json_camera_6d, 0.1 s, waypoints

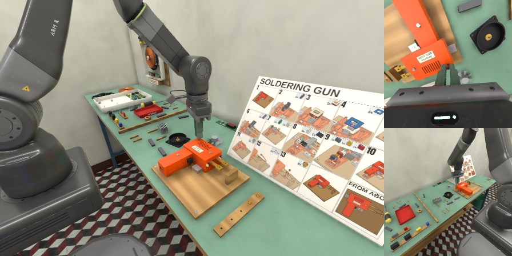R 24 21 629, 6 88 46, -32 -42 85, 8. Base. Camera 402, -5 -88 -47
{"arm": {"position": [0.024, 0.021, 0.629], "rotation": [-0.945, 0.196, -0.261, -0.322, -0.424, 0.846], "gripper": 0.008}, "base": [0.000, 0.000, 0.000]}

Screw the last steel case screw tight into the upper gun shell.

{"arm": {"position": [0.024, 0.029, 0.633], "rotation": [-0.946, 0.197, -0.258, -0.319, -0.426, 0.847], "gripper": 0.000}, "base": [0.000, -0.001, 0.000]}
